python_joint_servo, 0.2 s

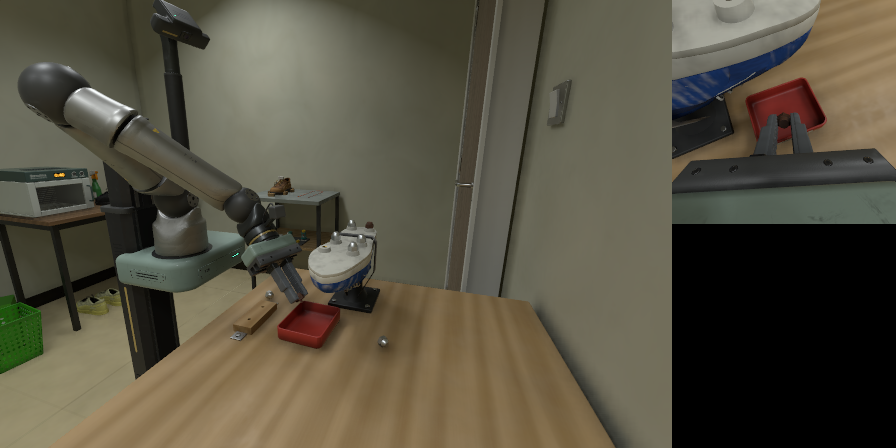R joints 84 51 73 135 -130 43 -79, 507 -196 64, 66 -24 -71, -34 -94 0, 16. Torso joints 448. Base. Camera 742 -694 348, -29 92 -25, 95 30 1
arm.servo_j([1.469, 0.885, 1.277, 2.365, -2.261, 0.756, -1.382])
arm.gripper.move(0.016)
torso.move(0.448)
base.move(0.000, 0.000, 0.000)

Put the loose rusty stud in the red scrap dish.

arm.servo_j([1.448, 0.909, 1.245, 2.327, -2.276, 0.746, -1.397])
arm.gripper.move(0.000)
